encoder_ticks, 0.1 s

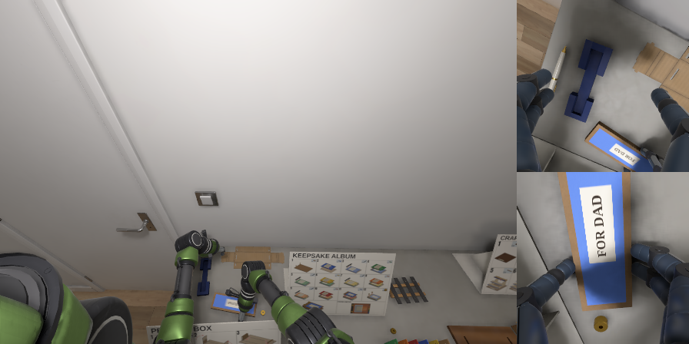R joints -44 24 35 31 -86 28, 353 137 18, 2 18 -98, 100 4 3, 59, tips 0 -39 145, 12 38 146, -12 38 146. L joints 19 -2 90 32 -74 93, 483 327 120, 8 20 -98, 52 -84 -12, 110, tips 0 64 145, 12 -63 147, -12 -63 147. Torso joints 831. Base. Camera 115 19 1043, 72 15 -67, 20 -98 0
1553,2324,2451,2397,1067,2364,59,0,-39,145,12,38,146,-12,38,146,2268,2026,3073,2406,1207,3108,110,0,64,145,12,-63,147,-12,-63,147,831,0,0,2048

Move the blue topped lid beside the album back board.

1553,2323,2452,2397,1067,2364,43,0,-31,144,12,31,145,-12,31,145,2268,2026,3073,2406,1207,3108,110,0,64,146,12,-63,147,-12,-63,147,831,0,0,2048
